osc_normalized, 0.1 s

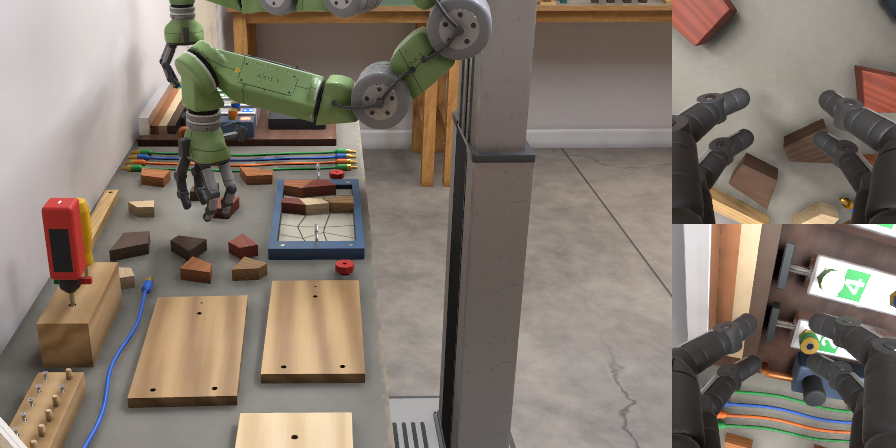R 535 -507 129, 0 0 -100, -97 -25 0, 38, tips 19 -27 147, 18 27 146, -18 27 146, -18 -27 146. L 417 142 64, 4 -1 -100, -64 77 -4, 51, tips 19 34 147, 18 -34 147, -18 -33 147, -18 33 147. Base. Camera 203 1651 679, -1 -92 -40, -100 1 0

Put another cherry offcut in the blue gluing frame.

[0.000, 0.000, 0.000, 0.000, 0.000, 0.000, 0.39, 0.000, 0.000, 0.000, 0.000, 0.000, 0.000, 0.000, 0.000, 0.000, 0.000, 0.000, 0.000, 0.049, 0.144, 0.001, -0.002, 0.011, 0.152, 0.19, 0.000, 0.000, 0.000, 0.000, 0.000, 0.000, 0.000, 0.000, 0.000, 0.000, 0.000, 0.000, 0.000, 0.000, 0.000]
